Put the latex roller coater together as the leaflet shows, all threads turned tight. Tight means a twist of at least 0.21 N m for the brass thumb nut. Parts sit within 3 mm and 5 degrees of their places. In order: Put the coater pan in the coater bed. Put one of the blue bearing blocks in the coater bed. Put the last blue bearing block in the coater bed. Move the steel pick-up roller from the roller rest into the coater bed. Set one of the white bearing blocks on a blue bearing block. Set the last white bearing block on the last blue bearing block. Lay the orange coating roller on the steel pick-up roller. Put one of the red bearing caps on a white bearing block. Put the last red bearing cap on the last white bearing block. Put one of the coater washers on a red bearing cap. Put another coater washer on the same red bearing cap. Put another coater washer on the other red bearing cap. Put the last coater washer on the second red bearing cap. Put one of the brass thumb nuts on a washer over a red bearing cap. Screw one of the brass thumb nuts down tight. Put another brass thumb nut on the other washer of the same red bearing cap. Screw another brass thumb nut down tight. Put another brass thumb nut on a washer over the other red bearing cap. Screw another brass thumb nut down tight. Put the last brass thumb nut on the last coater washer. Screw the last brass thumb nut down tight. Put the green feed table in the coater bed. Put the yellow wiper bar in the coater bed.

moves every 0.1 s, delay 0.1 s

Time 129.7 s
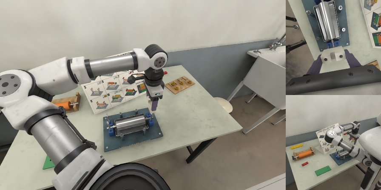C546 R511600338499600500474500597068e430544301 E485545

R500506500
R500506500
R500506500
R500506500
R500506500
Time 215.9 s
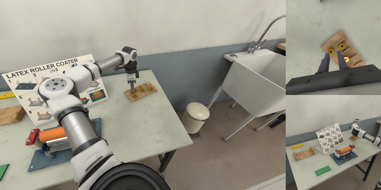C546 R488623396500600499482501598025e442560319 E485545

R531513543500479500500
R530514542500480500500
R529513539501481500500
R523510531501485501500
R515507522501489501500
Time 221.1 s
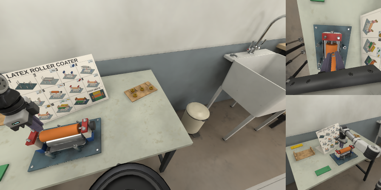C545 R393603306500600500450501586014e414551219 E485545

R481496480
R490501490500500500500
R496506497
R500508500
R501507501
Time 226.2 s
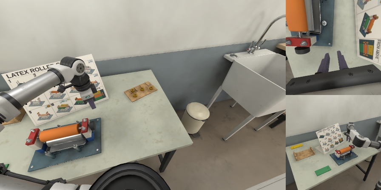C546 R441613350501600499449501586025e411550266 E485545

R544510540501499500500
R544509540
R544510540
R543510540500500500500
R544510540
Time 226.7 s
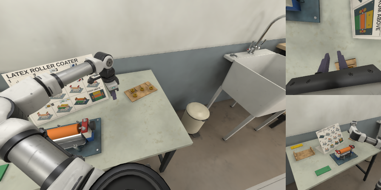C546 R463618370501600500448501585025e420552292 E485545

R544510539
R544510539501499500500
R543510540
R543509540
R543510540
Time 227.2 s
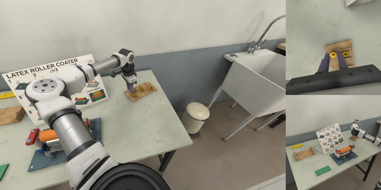C546 R486623391501600500447501585025e438557315 E485545

R544510540
R544510539500499500500
R543510539
R541509538
R538509535501500501500
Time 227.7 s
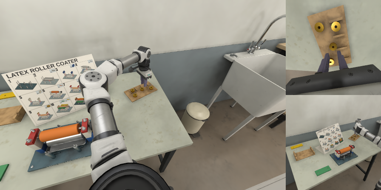C546 R508628410501600499446501584025e465564332 E485545

R529507527
R520505519
R509502510
hold
R499500501
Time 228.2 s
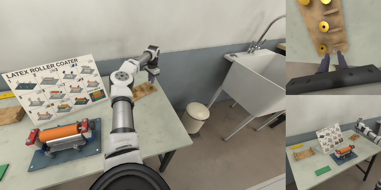C546 R517630419500600500446500584025e481567337 E485545

hold
hold
R499510503500498500500
R497519505500497500500
R498523504
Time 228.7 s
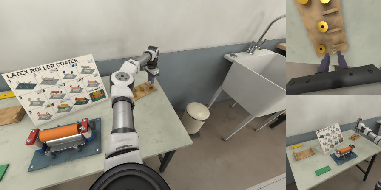C545 R516634420500600500445500583025e482570337 E485545

R499517502
R500510500
hold
hold
R500500500500500500484
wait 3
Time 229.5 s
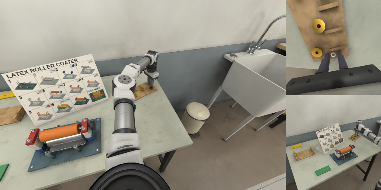C546 R516639420500600500444500583025e482572337 E485545

hold
hold
hold
R500500500500500500495
hold
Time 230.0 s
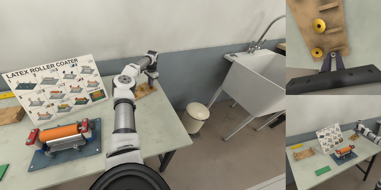C546 R516639420500600500444500583014e482572337 E485545

hold
R497485497
R491471493
R477467482
R465476471
R456484465500501499500
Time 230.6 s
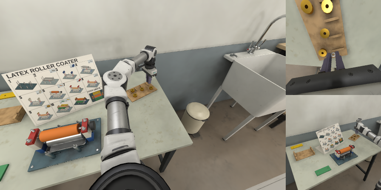C546 R508628414499600501444499583014e468564333 E485545

R455487463
R455489462499501500500
R455490462
R454491462499501500500
R454492462
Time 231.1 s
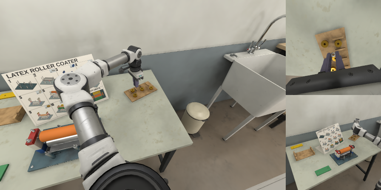C546 R485622395500600500446499584014e440557317 E485545

R454491462
R454491462
R454491462499501500500
R454491462
R454491462
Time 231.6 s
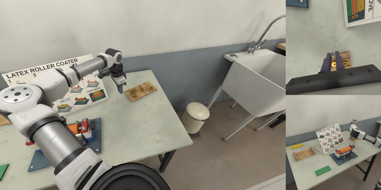C546 R462618376500600500447500585014e422553295 E485545

R454491462
R455490463500501500500
R454491463
R454491462499501500500
R454491462499501500500
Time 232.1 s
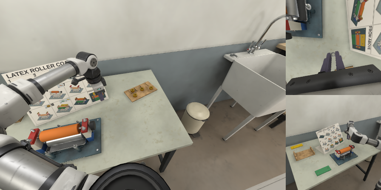C546 R439613357500600500448500585014e412550271 E485545

R455491462
R455491462
R455491462
R454491463499501500500
R454491462
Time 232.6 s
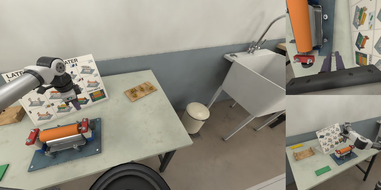C546 R416608338501600500449500586014e409550248 E485545

R455491462
R455491462
R455491463500501500500
R456491464
R460492466
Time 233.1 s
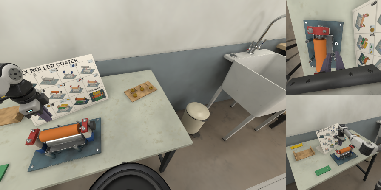C546 R393604319501600500450501587014e411550231 E485545

R469494473
R478496482
R489501491499501501500
R496506497
R500508500
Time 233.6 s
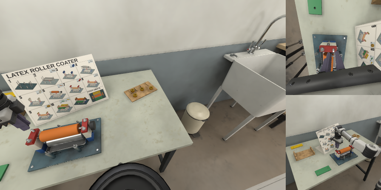C546 R384603310500600499451501587014e412551226 E485545

R500507501
R500505500
R500503500
R500501500
hold
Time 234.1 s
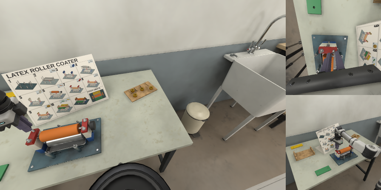C546 R384605311500600499451501587014e412552226 E485545

hold
R500502500501500500500
R500504501501500499500
R500505501501500499500
R500506501
R500506500
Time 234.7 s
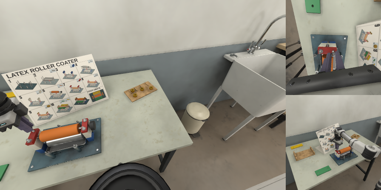C546 R384607311501600500451500587014e411553226 E485545

R500506499
R500506500
R501507500
R501507500
R500506500
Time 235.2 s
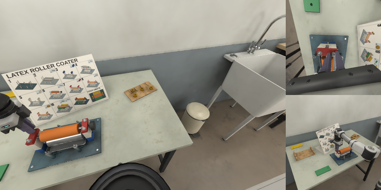C546 R384610311501600500451500587014e411555225 E485545

R500505500
R500504500
hold
hold
R500500500500500500510
R500500500500500500508
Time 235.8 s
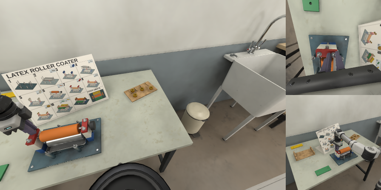C546 R384612311501600500451500587014e411556225 E485545

hold
hold
hold
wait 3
R500491500
R501481501
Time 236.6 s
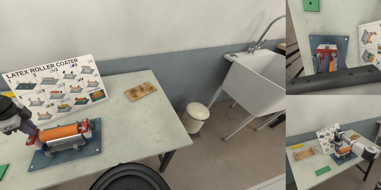C546 R384611311501600500451500587022e411555225 E485545

R507476506
R515479512500498499516
R527489521500491500500
R538501529500483500500
R544508534500480500500
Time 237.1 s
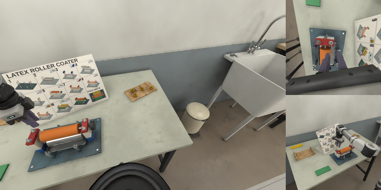C545 R392603317501600500444500583022e411550228 E485545

R544510534500481500500
R544511534501483500500
R545511533501483500500
R545511533500483499500
R544510534500483499500
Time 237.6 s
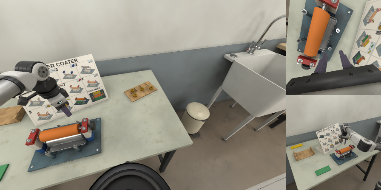C546 R416609335500600501419500558038e410547245 E485545

R544511534500483500500
R544511533500483500500
R544511533500484500500
R544510534501484499500
R544510534501483500500
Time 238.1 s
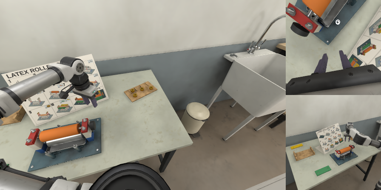C546 R439614352500600500405500533038e413546266 E485545

R544511533500483500500
R544511533500483500500
R544511533500483499500
R544511533501483500500
R544511533500483500500
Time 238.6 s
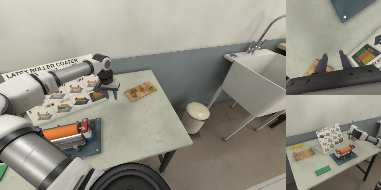C546 R459619367500600500400500506038e419546285 E485545

R544510533500484500500
R544510533500484499500
R543511532501484500500
R540510529501485500500
R531508523500488500500
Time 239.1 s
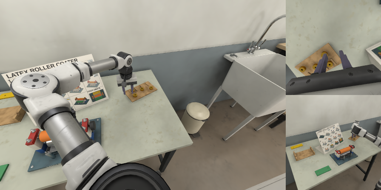C546 R483625385500600500403500475038e436550310 E485545

R521505516500492500500
R511503508501496500500
R504501503
hold
hold
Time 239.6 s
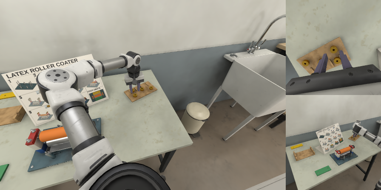C546 R488627389500600500405500468038e440551315 E485545

hold
R500513499500499500500
R500526498
R500529498
R500521500
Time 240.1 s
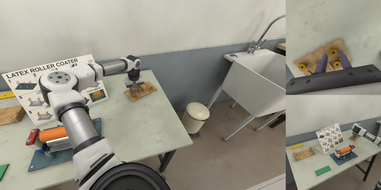C546 R488634389500600500406500467038e440555316 E485545

R500511500
hold
hold
R500500500500500500478
hold
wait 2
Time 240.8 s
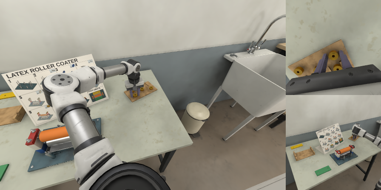C546 R488637389500600500406500467031e440556316 E485545

hold
hold
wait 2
R495490492
R489481484500497500500
R482477475500485500500
